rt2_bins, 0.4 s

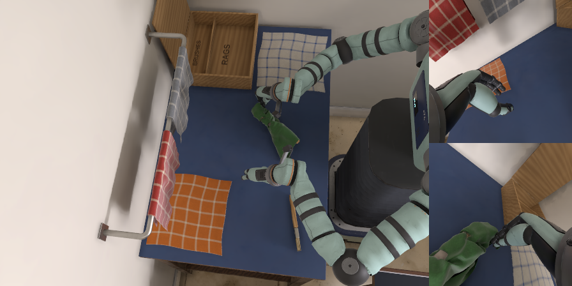R 543 -131 65, 0 0 -100, 85 -53 0, 0, tips 9 35 105, 18 34 102, 5 47 108. L 545 157 111, 4 -25 -97, -99 -17 0, 30, tips 13 -18 105, 18 -61 106, 3 -60 105. Base. Camera 519 560 1364, 13 -37 -92, -99 -12 -9

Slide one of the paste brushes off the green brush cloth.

0 130 131 128 128 128 134 255 128 128 128 128 128 128 128 128 128 125 128 129 129 132 133 161 128 128 128 128 128 128 128 128 128 128 128 128
